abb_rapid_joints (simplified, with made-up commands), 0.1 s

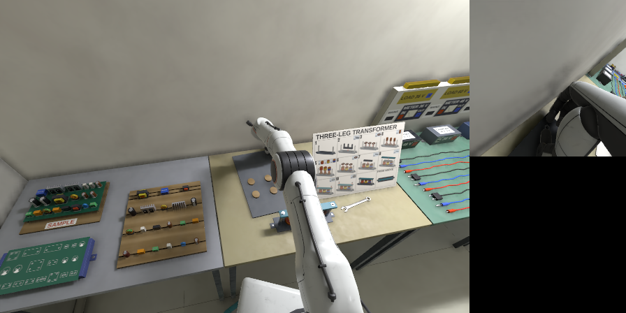R joints -17 75 44 -61 54 76, 885 143 8, 6 1 -100, 73 -68 4, 6, tips 24 47 155, 25 87 157, 8 62 106, -14 57 94, -30 55 85. Torso joints 593. Base. Camera 21 175 859, 67 15 -73, 22 -98 0
MoveAbsJ [-17.1,75.5,44.2,-60.9,54.3,75.8], v10, fine, tool0;
g_MoveTo 6.4;
Set_thumb [24.5,46.6,154.8];
Set_index [25.4,86.8,156.8];
Set_middle [8.4,61.9,105.6];
Set_ring [-14.3,56.9,93.9];
Set_little [-30.3,55.5,84.9];
Set_torso [592.8];
Set_base [0.0,0.0,0.0];

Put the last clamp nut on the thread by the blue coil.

MoveAbsJ [-17.1,75.2,44.7,-61.0,54.2,76.0], v20, fine, tool0;
g_MoveTo 6.3;
Set_thumb [24.6,46.5,154.7];
Set_index [25.2,86.8,156.7];
Set_middle [8.3,61.9,105.8];
Set_ring [-14.4,56.9,94.0];
Set_little [-29.9,55.5,84.9];
